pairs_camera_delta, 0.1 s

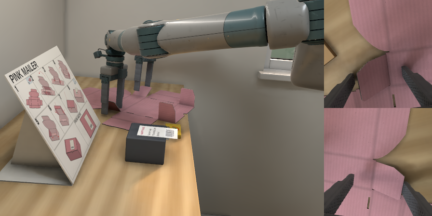R -89 -94 1642, -13 97 19, 37 -13 92, 101. L -192 -1 1411, -9 96 27, 38 -22 90, 99. Base. Camera 475, 8 -95 -31

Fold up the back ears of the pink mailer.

R: position x=-6 y=-12 z=-21 rotation rx=-0.3 ry=-0.2 rz=+0.1 grip=-1 | L: position x=+0 y=+3 z=+1 rotation rx=-0.4 ry=-0.1 rz=+0.1 grip=+1 | base forward=+0 left=+0 turn_left=+0.0
